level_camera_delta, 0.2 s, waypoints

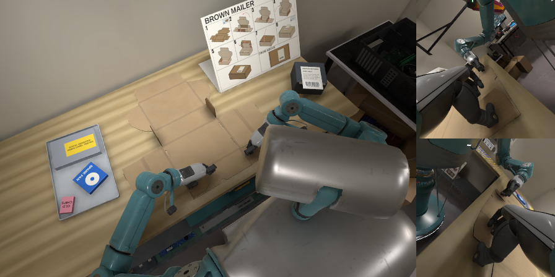R 168 916 469, -3 100 -2, -85 -4 -52, 27, tips 16 17 107, 16 76 106, 6 44 74. L -28 899 350, 28 94 18, -80 34 -49, 27, tips 16 -18 107, 16 -77 107, 6 -44 74. Base. Camera 913, -1 87 49, 100 1 0

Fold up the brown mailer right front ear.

R495502498500500500501t499500500i499502502m500500500 L501507500500500499504t500503501i499500500m500500500 B500500500
